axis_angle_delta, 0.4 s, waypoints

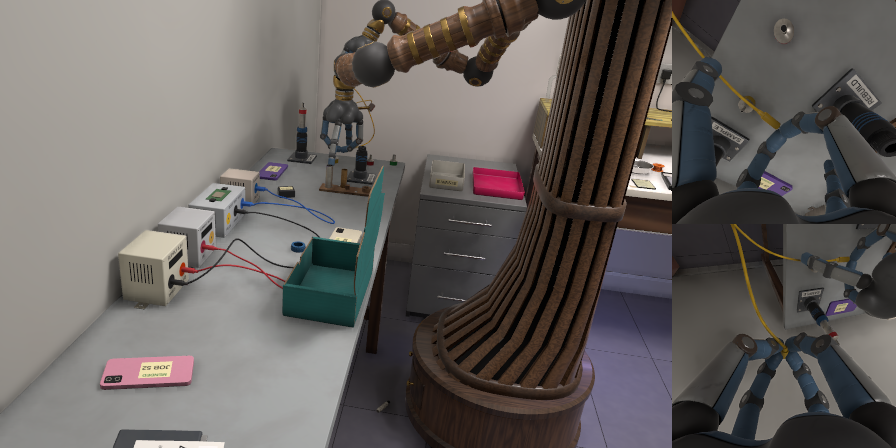R 650 -388 1041, 42 23 -88, 66 59 47, 9, tips 0 -13 178, 15 1 179, 1 16 178, -14 -1 178. L 611 -171 860, 0 -1 -100, -99 10 0, 0, tips 0 6 162, 115 0 177, 0 -9 162, -118 0 176. Base. Camera 350 1720 1465, 13 -90 -42, -99 -16 5

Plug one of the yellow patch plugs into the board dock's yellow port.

right position: 0.0 0.3 0.6; rotation: -0.97 -0.25 0.01 0.1; gripper: 0.0; thumb: 0.0 1.9 -1.2; index: -2.9 -0.2 -1.9; middle: 0.0 -2.9 -1.9; ring: 2.8 0.3 -1.9
left position: 0.2 0.2 2.2; rotation: -0.20 -0.37 -0.91 1.6; thumb: 0.0 -1.2 -1.0; index: 0.2 0.0 -0.1; middle: 0.0 1.8 -1.5; ring: -0.1 0.0 -0.1
base: 0.0 0.0 0.0
